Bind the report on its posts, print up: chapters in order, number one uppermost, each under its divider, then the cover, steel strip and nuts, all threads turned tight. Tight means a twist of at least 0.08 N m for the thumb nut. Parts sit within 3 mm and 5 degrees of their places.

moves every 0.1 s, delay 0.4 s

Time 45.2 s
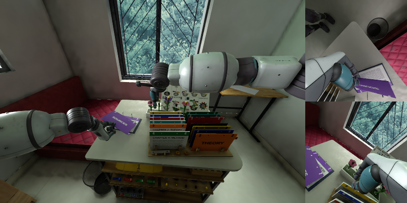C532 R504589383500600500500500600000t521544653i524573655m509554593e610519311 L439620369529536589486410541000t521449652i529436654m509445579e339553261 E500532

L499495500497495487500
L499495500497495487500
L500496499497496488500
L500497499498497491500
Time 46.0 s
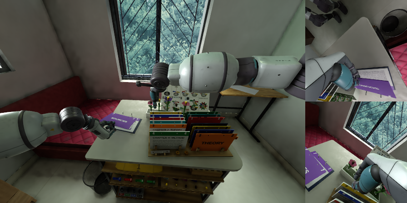C532 R504589383500600500500500600000t521544653i524573655m509554593e611519311 L438617369528535589458421544000t521449652i529436654m509445579e337554255 E500532

hold
hold
hold
hold
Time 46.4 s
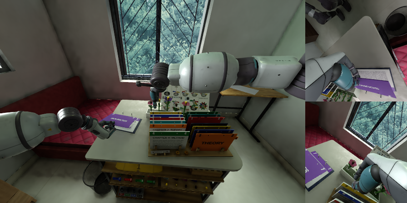C532 R504589383500600500500500600000t521544653i524573655m509554593e611519311 L438617368529534589454423544000t521449652i529436654m509445579e336554254 E500532

hold
R508501496502504500500t500498500i500502500 L502497505
R518502491503508500500 L503494512e504498510
R531505486505512499500 L505493519499500500500e507497517
R538507482506516499500 L507495524e509498521
R534511483505515499500 L507500523
R525512488504511499500e512504493 L505504519500500500500
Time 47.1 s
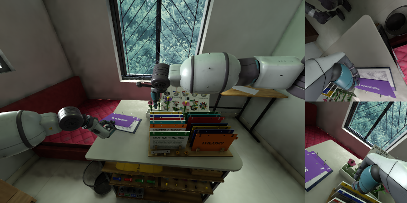C532 R506590382500600501504499600001t521543653i524574655m509554593e612519311 L439616370529534589454423544000t521449652i529436654m509445579e337554255 E500532

R513511494502506499500e505502497 L502508511
R504508498 L501509505
R501505499 L499510501
R500501500 L500509500
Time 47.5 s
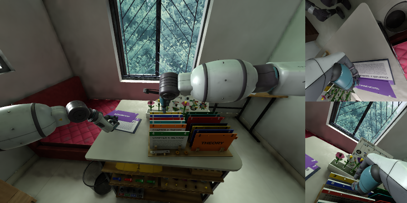C532 R520593375501600509525491596002t521542653i524575655m509554593e620521306 L441615380529535589454424545000t521449652i529436654m509445579e340553263 E500532

L501509500
L501509501
L500506501
L500503500
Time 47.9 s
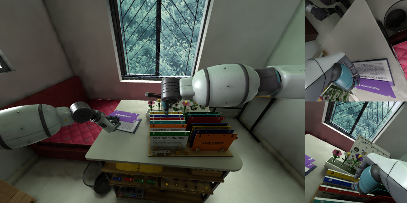C532 R523596374502599510528489596002t521542653i524575655m509554593e622522305 L442619382529535589454424545000t521449652i529436654m509445579e342555266 E500532

hold
hold
hold
hold
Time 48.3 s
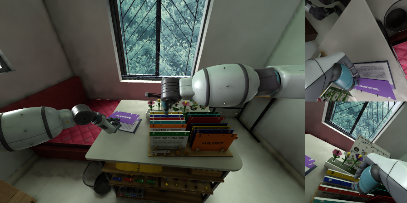C532 R523596374503599510528490596002t521542653i524575655m509554593e621522305 L442622382529535589454424545000t521449652i529436654m509445579e342557266 E500532

hold
R500503501 L500502500
R500507502 L500506500
R501511502 L500510500
R501513502 L500511500
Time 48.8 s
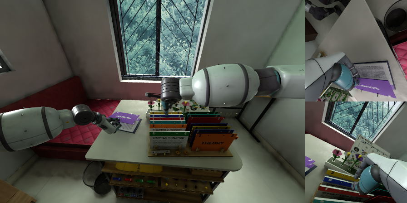C532 R523596374503599510528490596002t521542653i524575655m509554593e621522305 L442622382529535589454424545000t521449652i529436654m509445579e342557266 E500532

R500512501 L500509500
R500509500 L500505500
R500505500 L500502500
Rt500503500i500499500 Lt509486495i499516493
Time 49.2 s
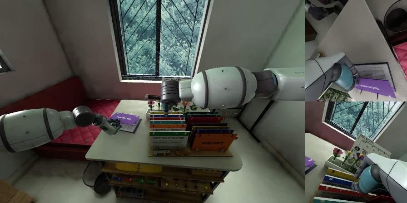C532 R523600375503599510528490596002t521542653i524575655m509554593e621523305 L442625382529535589454424545000t521449652i529436654m509445579e343558266 E500532

Rt500506500i500495500 Lt503495499i499505498
Lt501500500i501500500
Rt500506500i500495500 Lt501500500i501499500
Rt500505500i500495500 Lt501501500
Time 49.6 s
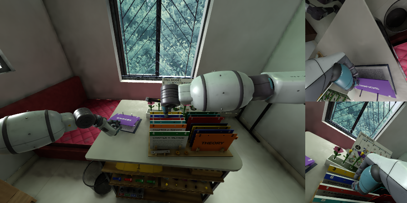C532 R523603375502599510528490596001t521542653i524574655m509554593e621526306 L442627382529535589454424545000t521449652i529436654m509445579e343559267 E500532

Rt501503499i501497499 Li500500499
Rt501508497i501492497m500500498 Lt501503500i500498500
Rt502514494i503487494m500499496 Lt502504500i501496500
Rt502515494i503486494
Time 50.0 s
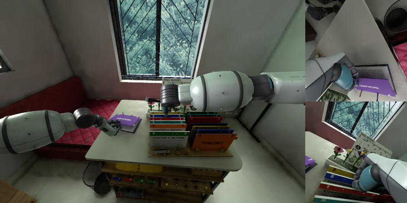C532 R523603375502599510528490596000t521548654i524569655m509554593e621526306 L442627382529535589454424545000t520450652i529433655m509445579e343559267 E500532

Rt502516495i502486495m500500496 Lt500501500i500499500
Rt502515495m500500496
R500495500m500500496 L499500499498500501500
R500490500m500500496e498490499 L499500497496500501500
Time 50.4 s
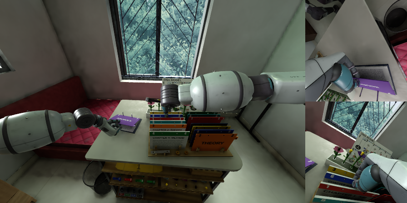C532 R523603375502599510528490596000t521549653i525567654m509554590e621526306 L442627382529535589454424545000t521454652i530430655m509445579e343559267 E500532

R500479500 L499500494494500501500
R500469500m500500496 L498501490491500502500
R500457500e502480494 L497500490490500503500e502492505
R500450500e501475493 L497501490490500503500i500499500m500500501e503492506
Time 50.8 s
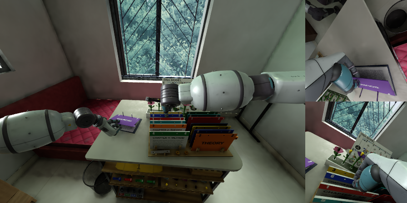C532 R523602375502599510528490596000t521549653i525568655m509554585e621526306 L442627381529537588454424547000t521454652i529430655m509445579e343558267 E500532

R500443500m500501498e500473492 L498500492491500503500t500505500i498495500m500501506
R500443500e499474492 L498500493493500502500t500506501i497494501m500500507
R499445501499502501500e497475493 L499491497496500501500i497495501m500500507
R497452501497504502500e493479497 L499482499i497497500m500500507
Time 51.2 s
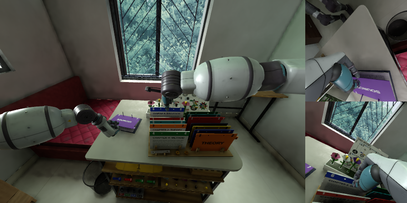C532 R523587375503599510528489596000t521550653i525568655m509554580e622519304 L441628378527549583457429556000t521454652i529430655m509445579e343557268 E500532

R493466503494509505500e487484503 L501474500501502499500t501502500i497499499m500501506
R489481506492515508500 L502469502505506498500
R486494508489519511500 L503472504510511495500m500500502
R485500509488521512500 L504478505514516493500
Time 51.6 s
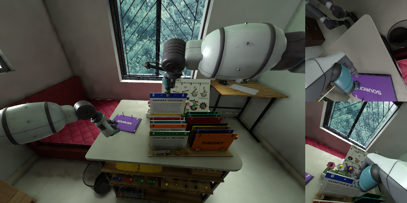C532 R522563376502600509530491595000t521550653i525568655m509555579e622507301 L440626375526556578458433562005t521460653i526424655m509445587e344555270 E500532

R484503508488522512500 L506484506518520491500
R484502507488522512500e481506513 L507486507520522490500
R485503507488521512500e483505511 L506487507520522490500
R486502507488521512500e485507510 L507487508520522490500
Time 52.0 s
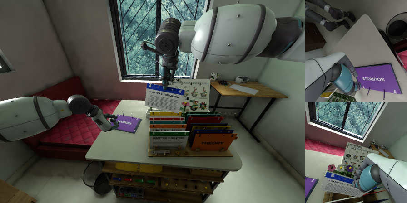C532 R517556378488599496551509585000t521550653i525568655m509555579e615504304 L442614376538547580462429560006t522461653i524423654m509446592e342552267 E500532

R486503507488521512500e487511510 L508489509520521488500
R486504507488521512500e489512509 L508490509520520487500
R486503507488521512500e490511508 L508489509520520485500
R486504506488521512500e492512507 L510488509519520482500
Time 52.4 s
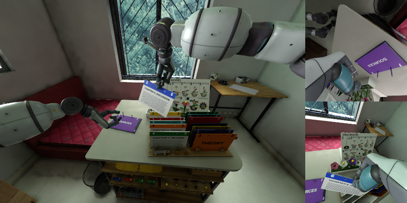C532 R509556380467593486572534561000t521549653i525568655m509555579e606507310 L446606378568517571469418549007t522461653i524423654m509446592e340557261 E500532

R485503505488521513500 L511488510519519481500
R485504505488521513500 L512488510519519481500
R486504505488520512500 L512489510518518482500
R488503504490518511500 L511490509516516484500
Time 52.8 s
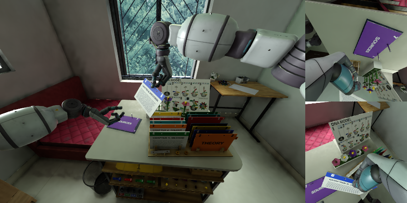C532 R502558383446582484578557527000t521549653i525568655m509555579e601512314 L450599381587484547465413534007t522461653i524423654m509446592e342567262 E500532

R491502503493513508500 L509493506511512488500
R495501501496508505500 L506495503507507493500
R498499499498503503500 L503497501504503496500
hold
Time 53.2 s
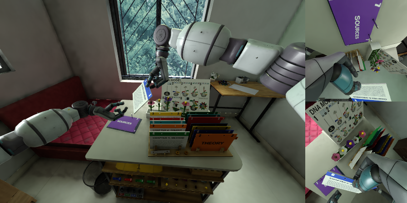C532 R494558385428568491569572492000t521549653i525567655m509555579e599518317 L455592384587452514450417523007t522461653i524423654m509446593e353583272 E500532

hold
R500500501500500500500
hold
R500500500
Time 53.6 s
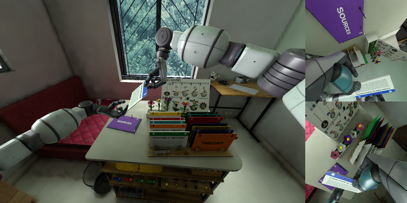C532 R492559386422563495563576481000t521549653i525568655m509555579e599522318 L457590385582443501444420521007t522461653i524423654m509446593e362589280 E500532

hold
hold
L503498502500501500500
L507495504501502500500
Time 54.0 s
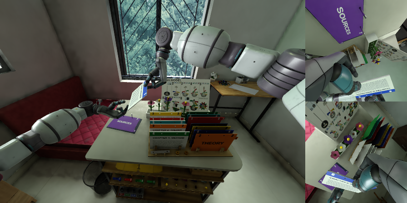C532 R492559386423563495563576481000t521549653i525568655m509555579e599522317 L457590385582443501444420521007t522461653i524423654m509446593e362590279 E500532

L512492505502502500500
L515490505501502499500e508496512
L514489504501502499500
L513489502
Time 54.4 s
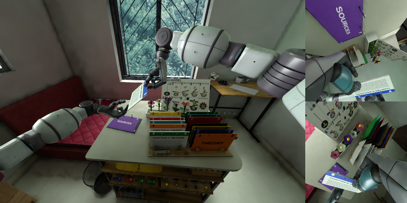C532 R492559386423563495563576481000t521549653i525568655m509555579e599522318 L458589385582443500444420521007t522461653i524423654m509446593e362590280 E500532

Rt504515495m500501500 L510491500
L506493499t500499500
L503496500t500495500i500503500
hold
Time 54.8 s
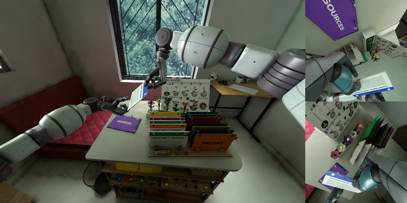C532 R492559386423563495563576481000t521549653i525568655m509555579e599522317 L464585387581442496444420521007t522461653i524423654m509446593e366588285 E500532

Li500503500
Lt500496500i501503500
Li500503500
Lt499496500i500503500
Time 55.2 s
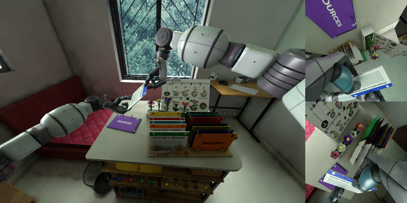C532 R492559386423563495563576481000t522549653i525567655m509556579e599522318 L466583387581442496444420521003t522459653i524425655m509446593e366588286 E500532

Lt499496500i500503500
Lt500496500i501504500
Lt500496500
Lt501494498i501506498m500500499
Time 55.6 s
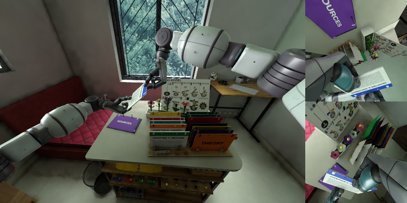C532 R492559386423563495563576481000t522549653i525567655m509556579e599522318 L466583387581442497444420521000t522454653i524428655m509446593e366588286 E500532

Lt502486494i502514494m500500496
Rt502511496i502489496 Lt502479491i503520491
Rt501504499i501496499 Lm500500496
Rt500499500i500501500 Lt503480492m500500496
Lm500500496
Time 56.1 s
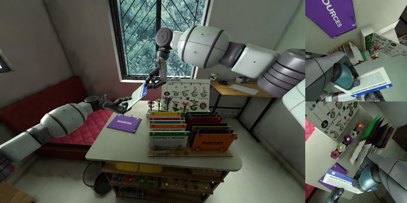C532 R492559386423563495563576481000t522549653i525567655m509556579e599522318 L466583387581442497444420521000t521451653i525431655m509446592e366588286 E500532

Lm500500496
Rt501499500i500501500
Rt500497500i499503500 Lm500500496
Rt500496500i499503500
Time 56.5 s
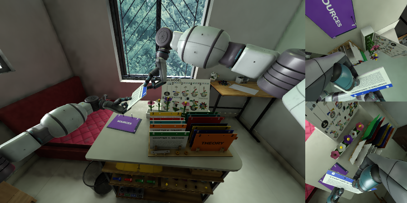C532 R492559386422563495563576481000t522548653i525568655m509556579e599522318 L466583387581442497444420521000t521450652i525432654m509445587e366588286 E500532

Rt500498499i499503499 Lm500499497
Rt500499500i500501500
hold
R504497500i500499500
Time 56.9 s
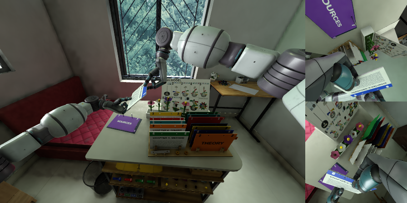C532 R492559386422563495563576481000t522546653i524571655m509556579e599522318 L466583387581442497444420521000t521450652i525432654m509445582e366588286 E500532

R508493500 L500500499
R514489501501498499500e507492495 L497501497498497502500
R517487501503496497500e507488494 L494504495496493505500
R513490500507491493500m500499503 L488507490493487508500
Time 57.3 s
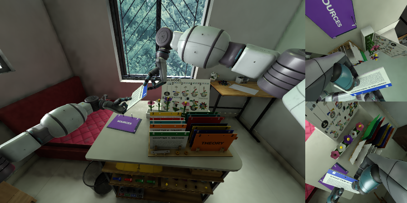C532 R492559386422563495563576481001t521544653i524574655m509556579e599522318 L466583387582442497444420521000t521450652i525432654m509444579e366588286 E500532

R508496499511486489500m500498505 L484509486491482511500
R502500498514481487500m500499509 L481510484489480513500
R499504497516479485500m500500508 L481510484488479514500
R499506498518478484500e497485497 L483511484488478515500
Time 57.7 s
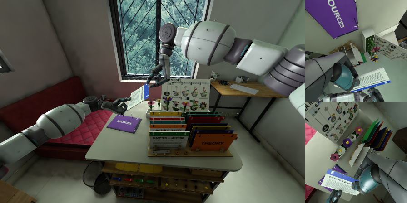C532 R498554386424564494564575485000t521544653i524573655m509556579e601518315 L465584386584445502446418521000t521450652i525432654m509444579e362586282 E500532

R499505498518478484500m500500503e498483496 L484511485488479514500
R500506497516480485500m500500504e499486496 L485510486489480513500
R499506498514481487500 L486509487490482512500
R499506498512481488500 L488508488490483511500
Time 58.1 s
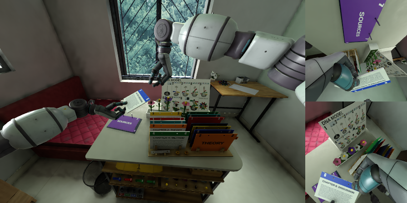C532 R501555386439579489577562517000t521544653i524573655m509554588e600513315 L458589382586464535456412519000t521450652i525432654m509444579e347576266 E500532

R500505499510481490500 L489507490490483511500
R500506498508481491500 L489508491490484511500
R501507498506479492500e508499496 L489509491490484511500
R500507498505477492500e509497495 L489510490490482512500
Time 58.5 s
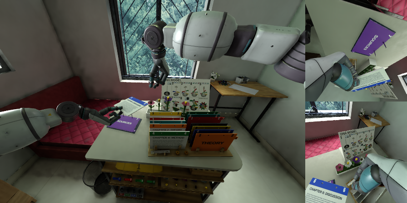C532 R501558385461592494576536554000t521544653i524573655m509554593e600507314 L451595377576488564467408522000t521450652i525432654m509444579e337560255 E500532

R501507499505475492500 L488511490490481512500
R501508498505472491500 L489514491490482511500
R501511498504472491500 L491519494491485510500
R500513498504474492500e513505495 L494525497494490507500e505503513
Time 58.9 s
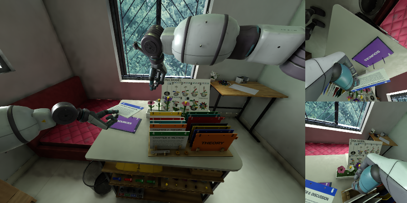C532 R502561384477597497560517579000t521544653i524573655m509554593e602506312 L445599373558509581476407527000t521450652i525432654m509444579e335552252 E500532

R500520499504478494500e511507496 L496529499497494503500e504506508
R500530498502485496500e509514500 L498528499e503508505
R500538499501492498500e505519503 L500524499
R500541500e503520504 L500516500
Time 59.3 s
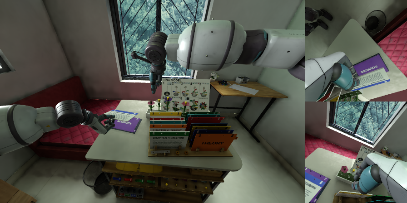C532 R503565384492600497525505597000t521544653i524573655m509554593e607508310 L439606369534527590483408534000t521450652i525432654m509444579e337551256 E500532

R501538500e501517504 L500507500500500501500
R500525500
R500514499500500500500 L500500499
hold
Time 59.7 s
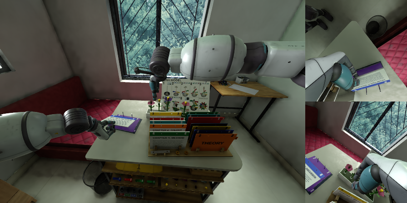C532 R503577383500600500501500600000t521544653i524573655m509554593e610513310 L438618369528530591483408536000t521450652i525432654m509444579e338554259 E500532

hold
R500500500
hold
hold
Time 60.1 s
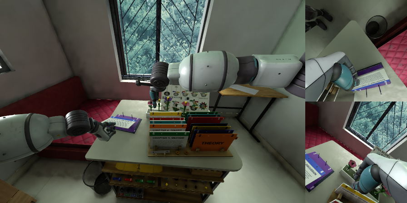C532 R503589383500600500500500600000t521544653i524573655m509554593e610519311 L438620369528531591484408536000t521450652i525432654m509444579e338554259 E500532

hold
hold
R508500496501501500500t500499500i500501500 L501496504502501499500
R518500491501502500500 L502492509505501499500
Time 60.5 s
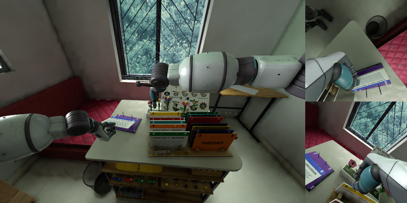C532 R503589383500600500500500600000t521544653i524573655m509554593e610519311 L438620369528531591484408536000t521450652i525432654m509444579e339554259 E500532

R532501484501503500500 L504489515507501500500
R543501479501504500500e536500476 L506488519507502500500
R550502475501505500500e541499470 L507494521505502499500
R552501473502506499500e544503466 L506501521t504480492i503518493m500500499
R553502473502506499500e543505463 L504506515
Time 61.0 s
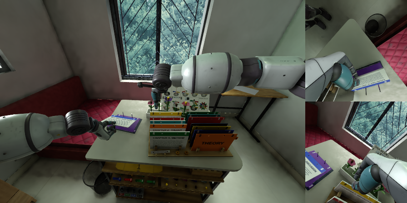C532 R507589381500600501502499600000t521543653i524573655m509554593e614519309 L439618371529528592484407533000t521450652i525432654m509444579e339554259 E500532

R553503473501505499500e542506460 L502509508
R553502473501505499500e541507457 L500509503
R553502473501506499500e539510455 L500509500
R553502473501506499500e537512452 L500510499
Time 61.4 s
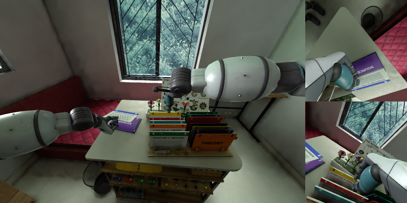C532 R527590371500600504509496600001t521543653i524573655m509554593e631520297 L441615380531521593484405527000t521450652i525432654m509444579e341556264 E500532

R553502473501506499500e536513448 L500509500
R552502474501505499500e531513447 L501507501
R549504475501505500500e527515447 L501504500
R540507479501504500500e520514455 L500502500
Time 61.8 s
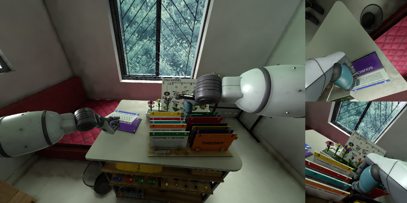C532 R551591359501600507517493598001t521543653i524573655m509554593e649524278 L442619382531521593484405527000t521450652i525432654m509444579e342557266 E500532

R529510485501503499500
R516511492500502499500
R506509498
R501505500
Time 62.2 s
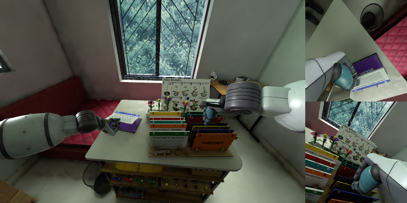C532 R573592348502600509525491596001t521543653i524573655m509554593e663530254 L442622382531521593484405527000t521450652i525432654m509444579e343559266 E500532

hold
hold
hold
hold
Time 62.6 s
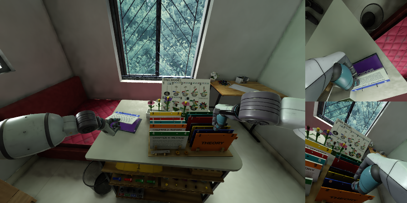C532 R581596343502599510528490596001t521543653i524573655m509554593e667534244 L442622382531521593484405527000t521450652i525432654m509444579e343559267 E500532

R500503500 L500502500
R501507500 L500506500
R502511500 L500509500
R502513499 L500511500
R501512499 L500510500
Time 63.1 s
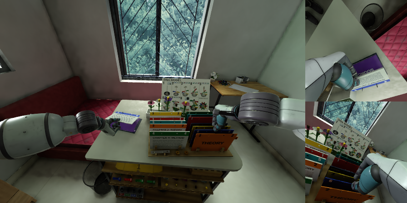C532 R582596343503599510528490596001t521543653i524573655m509554593e667534244 L442622382531521593484405527000t521450652i525432654m509444579e343559267 E500532

R500509500 L500506501
R500505500 L500502501
Rt500502500i500500501 Lt504485495i503514495
Rt500505500i500497501 Lt501495498i501505498
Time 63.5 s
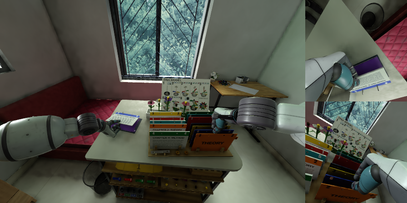C532 R582601343503599510528490596001t521543653i524573655m509554593e667536244 L442627382531521593484405527000t521450652i525432654m509444579e343560267 E500532

Rt500505500i501496500 Lt500501500i499500500
Rt500505500i501493500 Li499499500
hold
R500500500t500504498i500495498m500500499 Lt500500499i500499500
